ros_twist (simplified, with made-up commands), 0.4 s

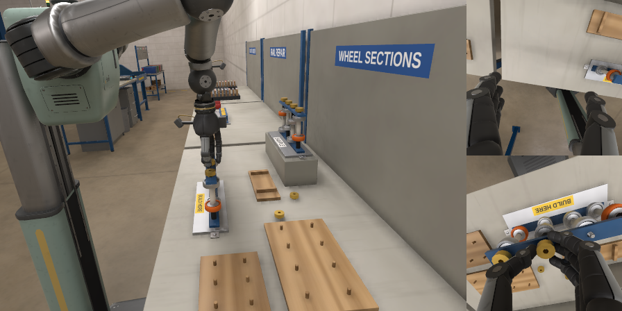R 391 -98 174, 1 0 -100, 29 96 0, 23, tips 0 -19 145, 23 14 145, 0 22 148, -23 14 145. L 425 331 301, 1 0 -100, 0 -100 0, 126, tips 0 76 145, 23 -74 147, 0 -74 147, -23 -74 147. Base. Camera 332 -915 488, 15 93 -35, 98 -17 -5

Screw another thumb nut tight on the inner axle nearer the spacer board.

right_twist: {linear: {x: -0.001, y: 0.002, z: -0.001}, angular: {x: 0.03, y: 0.02, z: -1.79}}
right_gripper: {position: 0.009}
right_thumb: {thumb_x: 0.000, thumb_y: -0.004, thumb_z: 0.002}
right_index: {index_x: 0.000, index_y: 0.003, index_z: 0.002}
right_middle: {middle_x: 0.000, middle_y: 0.000, middle_z: 0.000}
right_ring: {ring_x: 0.000, ring_y: 0.003, ring_z: 0.002}
left_twist: {linear: {x: 0.000, y: 0.001, z: 0.000}, angular: {x: 0.00, y: 0.00, z: 0.00}}
left_gripper: {position: 0.126}
left_thumb: {thumb_x: 0.000, thumb_y: 0.000, thumb_z: 0.000}
left_index: {index_x: 0.000, index_y: 0.000, index_z: 0.000}
left_middle: {middle_x: 0.000, middle_y: 0.000, middle_z: 0.000}
left_ring: {ring_x: 0.000, ring_y: 0.000, ring_z: 0.000}
cmd_vel: {linear: {x: 0.000, y: 0.000}, angular: {z: 0.000}}
